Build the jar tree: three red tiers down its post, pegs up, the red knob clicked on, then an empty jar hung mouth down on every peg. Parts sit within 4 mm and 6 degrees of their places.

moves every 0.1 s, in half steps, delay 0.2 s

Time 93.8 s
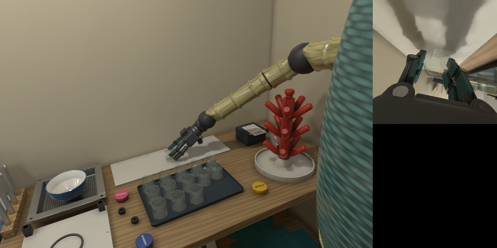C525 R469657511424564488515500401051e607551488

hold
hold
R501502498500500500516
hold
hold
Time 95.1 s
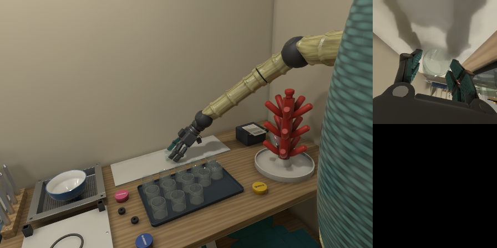C525 R467658510431572489515499401067e600545488

R492500500508500460500
R492500502508500460500
R490500501506500461500e385450451
R490502501507500459500e391466445
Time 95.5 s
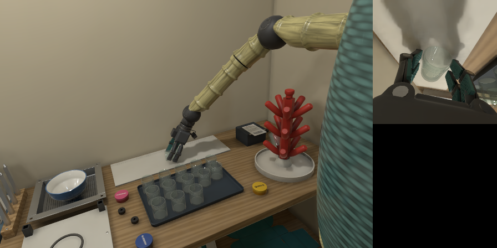C525 R466659510450586492515500401067e576525484

R491504498507500459500e395482442
R489502499506500461500e405496441
R489502499506500461500
R491504498508500460500
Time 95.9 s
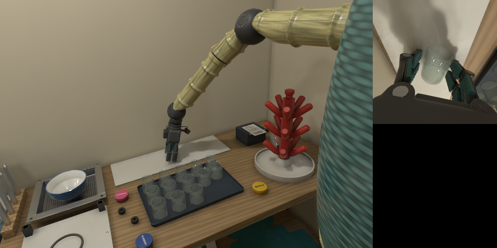C525 R464659510480598496515499401067e553518474

R491504496506500463500
R491504496505500467500
R495504497506500476500
R495502497504500484500
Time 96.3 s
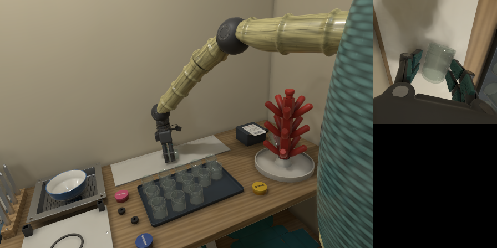C525 R462660510508600500515499401067e536522462

hold
R499500498
hold
R499498498500500500475
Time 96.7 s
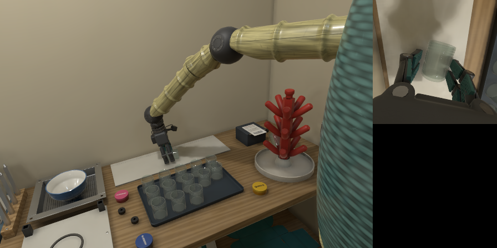C525 R461660510517598502515500401067e530528456

hold
hold
hold
hold
R500500500
